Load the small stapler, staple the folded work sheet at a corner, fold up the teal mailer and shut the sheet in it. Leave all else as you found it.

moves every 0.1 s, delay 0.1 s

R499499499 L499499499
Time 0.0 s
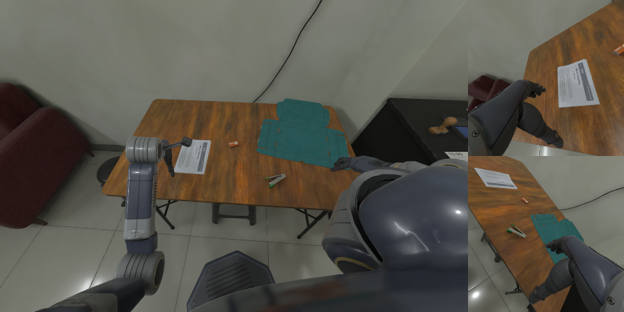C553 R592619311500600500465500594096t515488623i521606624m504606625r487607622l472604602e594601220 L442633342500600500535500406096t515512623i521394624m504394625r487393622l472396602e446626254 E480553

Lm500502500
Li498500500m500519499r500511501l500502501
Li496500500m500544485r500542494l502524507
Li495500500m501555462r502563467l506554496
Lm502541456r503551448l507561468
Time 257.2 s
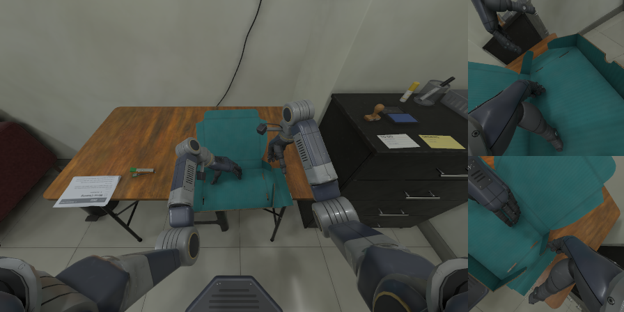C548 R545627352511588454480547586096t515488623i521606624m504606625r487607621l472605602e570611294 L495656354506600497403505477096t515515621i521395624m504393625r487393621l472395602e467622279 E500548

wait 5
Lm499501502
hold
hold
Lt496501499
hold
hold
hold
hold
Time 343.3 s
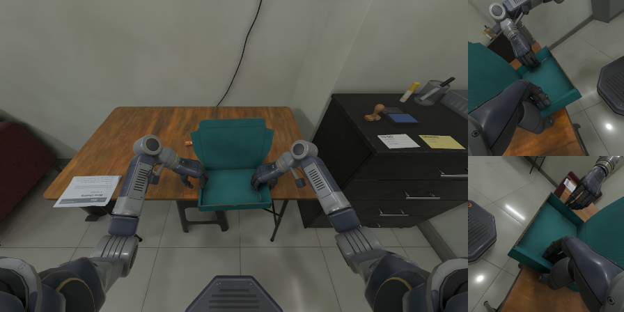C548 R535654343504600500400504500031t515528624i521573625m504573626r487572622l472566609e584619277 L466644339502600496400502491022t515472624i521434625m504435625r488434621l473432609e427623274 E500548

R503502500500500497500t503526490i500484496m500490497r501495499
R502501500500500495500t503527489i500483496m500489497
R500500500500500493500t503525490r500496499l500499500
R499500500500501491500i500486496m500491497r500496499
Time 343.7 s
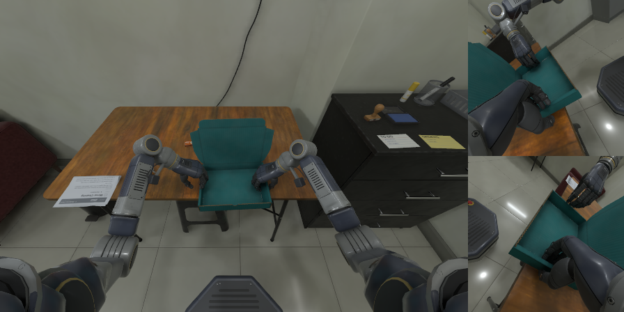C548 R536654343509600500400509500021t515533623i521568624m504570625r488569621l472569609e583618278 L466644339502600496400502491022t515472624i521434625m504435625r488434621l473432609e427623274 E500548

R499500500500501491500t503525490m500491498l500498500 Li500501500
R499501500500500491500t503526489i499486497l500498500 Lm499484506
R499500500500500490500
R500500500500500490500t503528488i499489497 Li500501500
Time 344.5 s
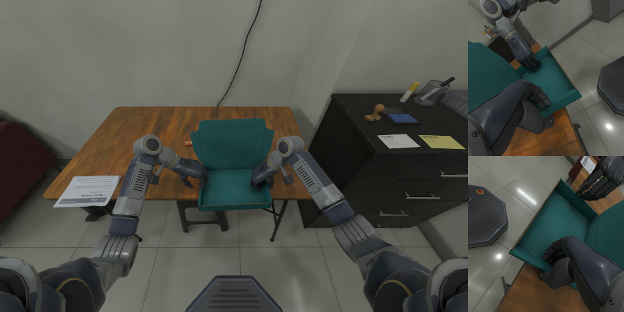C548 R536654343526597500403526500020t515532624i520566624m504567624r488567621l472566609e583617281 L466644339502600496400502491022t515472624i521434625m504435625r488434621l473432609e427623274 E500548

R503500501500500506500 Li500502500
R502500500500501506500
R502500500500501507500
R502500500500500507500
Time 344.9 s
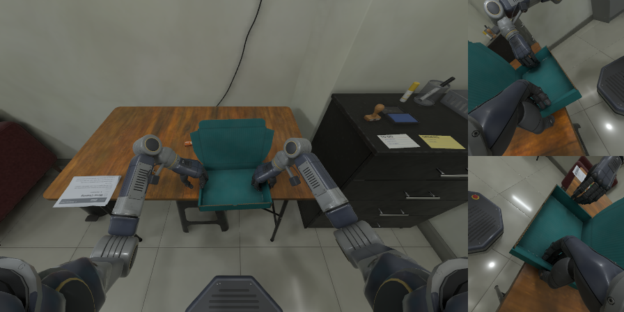C548 R536654343516599500401516500019t515534623i520566624m504568625r488568621l472566609e583618279 L466644339502600496400502491022t515472624i521434626m504435625r488434621l473432609e427623274 E500548

R501500501500500507500t504525489i500487496r500497500 Lm498484506
R501500500500500508500
R501500500500500508500
R501500500500501508500t503523490m501491496r500495499 Lm498483506
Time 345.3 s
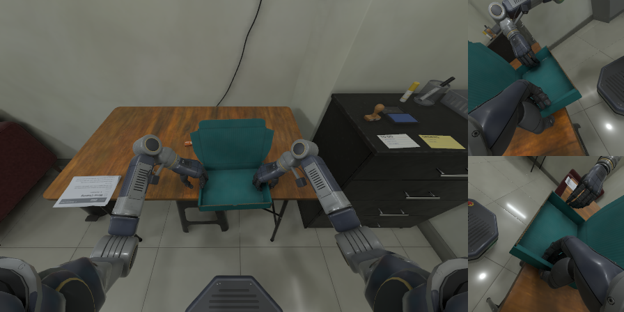C548 R536654343504600500400504500018t515535623i521567624m504569625r488568621l472566609e583619276 L465644339502600496400502491022t515472624i521435626m504435625r488434621l473432609e427623274 E500548

R501500500500501508500
R501500500500500508500
R501500500500500508500 Li500502499
R501500500500500508500 Lm499483506
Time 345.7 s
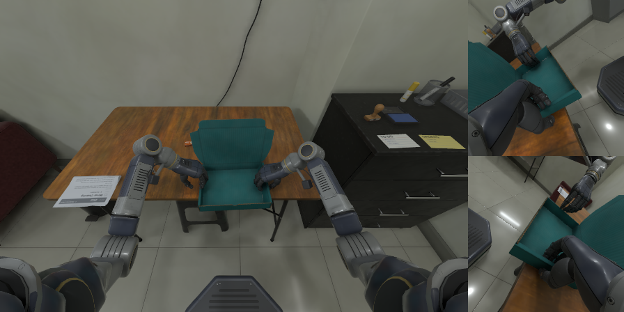C548 R537654343492600500400492500016t515536622i521566624m505567624r487568622l472566609e583621274 L465644339502600496400502491022t515472624i521435626m504435625r488434621l473432609e427623274 E500548

R501501500500500508500
R501501500500500508500t503521491m500492498r500494498 Lm499482506
R500500500500501507500
R500500500500501505500 Li500502499
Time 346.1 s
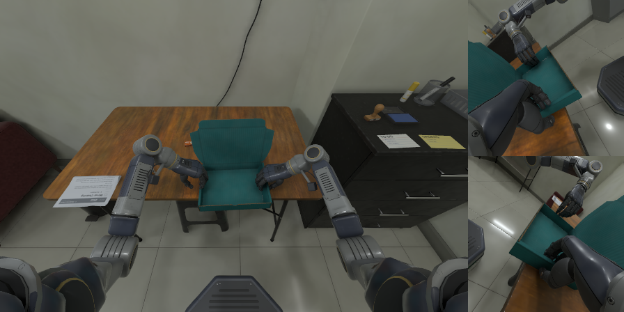C548 R537654343478598500402478500015t515537622i521566624m505567625r487567622l472566609e583622272 L465644339502600496400502491022t515472624i521435625m504435625r488434621l473432609e427623274 E500548

Rl500498499e503499499
hold
Li500501500
R499501501500500499500 Li500499501
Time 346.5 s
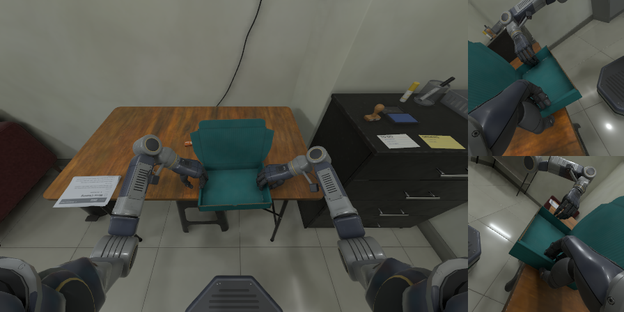C548 R537654343476597500403476500015t515536622i521566624m505567625r487567621l472566609e583622272 L465644339502600496400502491021t515472624i521436624m504435625r488434621l473432609e427623274 E500548

R498501500500500494500
R497500500500501488500
R496500500500501486500 Li500499500
R496501500500501486500
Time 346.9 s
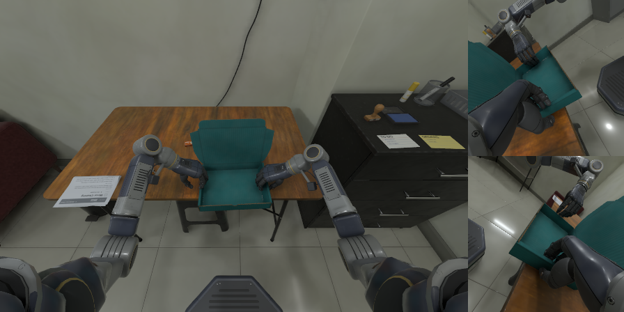C548 R537654343488599500401488500015t515536622i521565624m505567625r487566621l472565609e584620274 L465644339502600496400502491022t515472624i521435625m504435625r488434621l473432609e427623274 E500548

R496501500500500485500 Lm498482505
R497502500500500485500t503523491i500490498m500494498r501497499
R497502500500501485500
R498503500499501484500t503526489i500492498m500495499r500499500
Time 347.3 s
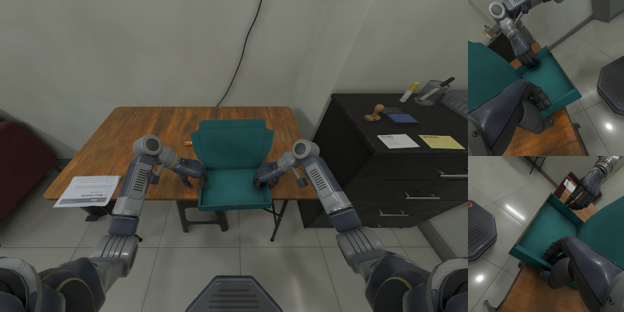C548 R536653343509600501400509500017t515533624i521563623m505565623r488564620l472565609e584618278 L465644339502600496400502491022t515472624i521435625m504434625r488434621l473432609e427623274 E500548

R498503500499500484500
R499503500499500486500t504529488i499494499m500496500
R501503500499501493500
R503504500500501501500 Lm499484505
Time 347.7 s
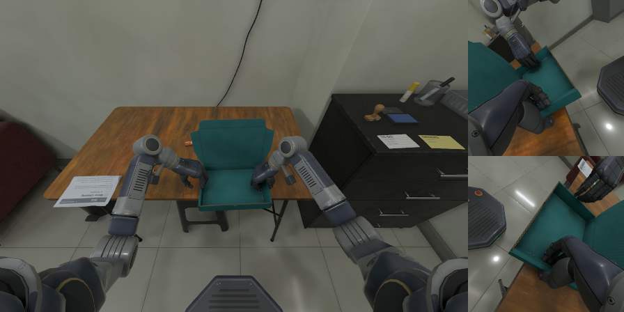C548 R535653343526597501403526500018t515531624i521562623m505565623r487564620l472565609e583616282 L465644339502600496400502491022t515472624i521435625m504434625r488434621l473432609e427623274 E500548

R504504500500501505500
R504504500499500506500
R503504501499500506500
R503504500499501507500 Lm499484506
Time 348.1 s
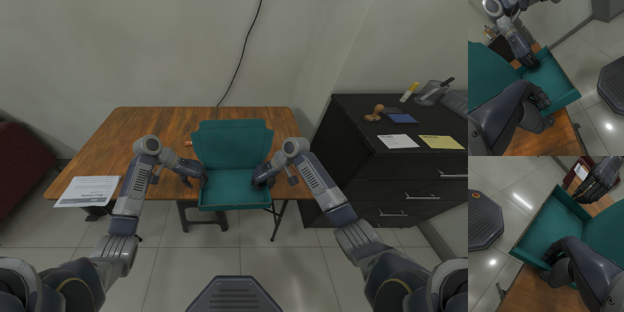C548 R536653343517599501401517500016t515533624i521563624m505566624r487564621l472565609e584617280 L465644339502600496400502491022t515472624i521435625m504434625r488434621l473432609e427623274 E500548

R502503500500501507500t503526488i500492498r500498500
R502503500500500507500
R501503500500500507500 Li500500501
R501503500499500508500t503524490i500490497m500494498r501496499
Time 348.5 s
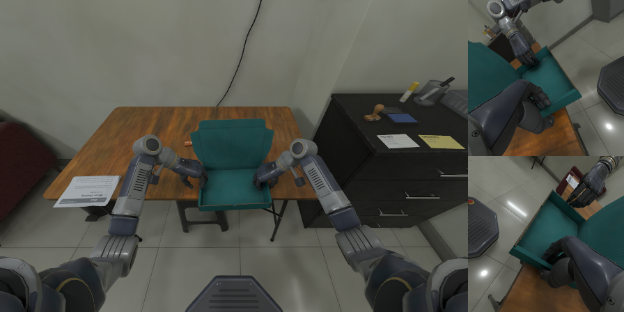C548 R536653343506600501400506500015t515535623i521564624m505566625r487565621l472565609e584619277 L465644339502600496400502491022t515472624i521435625m504434625r488434621l473432609e427623274 E500548

R501503500499500508500 Lm498484506
R501503500500500508500
R501503500500500508500 Li500499500
R501503500500500508500
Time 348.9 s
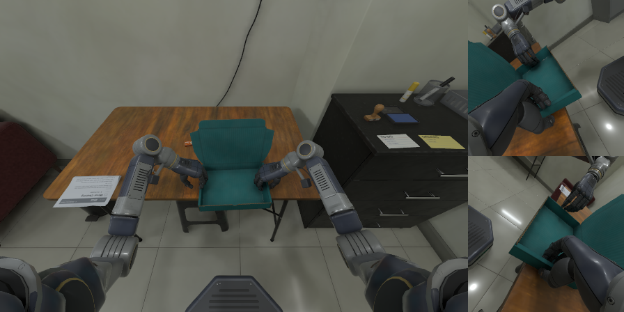C548 R537653343494600500400494500014t515536623i521565625m505566625r488566621l472565609e583620275 L465644339502600496400502491022t515472624i521436626m504435626r488434621l473432609e427623274 E500548

R500503500500500508500 Lm499484505
R500503500500501509500t503521491i499489496r500494498e502502495 Li500498500
R500503500500501509500
R500502500500500508500
